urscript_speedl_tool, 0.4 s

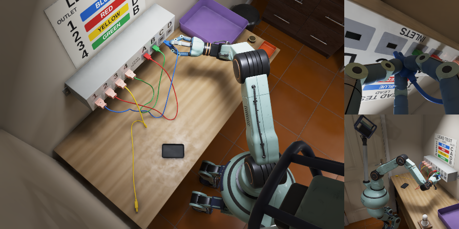R 40 937 758, -99 0 16, -16 0 -99, 6, tips 0 -8 144, 12 5 145, -11 5 145. Base. Camera 1978, 4 92 39, 100 -4 0

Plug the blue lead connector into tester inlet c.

speedl(in_tool([0.000, -0.009, 0.012, 0.04, 0.00, 0.00]), a=5)
rq_move(220)
set_thumb([0.000, 0.000, 0.000])
set_index([0.000, 0.000, 0.000])
set_middle([0.000, 0.000, 0.000])
set_base([0.000, 0.000, 0.000])
